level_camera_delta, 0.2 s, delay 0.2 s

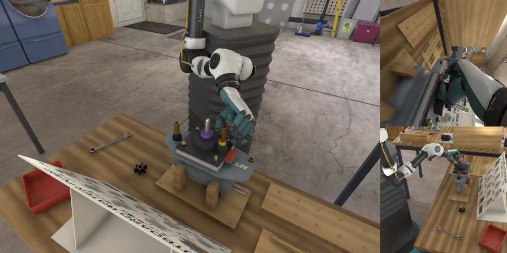R 97 363 407, -45 70 -56, 77 0 -63, 6, tips 18 31 106, 19 60 107, 6 44 70, -10 40 63, -21 40 56. Base. Camera 562, 1 61 79, 100 -1 0

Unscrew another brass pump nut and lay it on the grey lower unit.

R499501505501586501501t500499500i498502499m500500500r500500500l500500500 B500500500
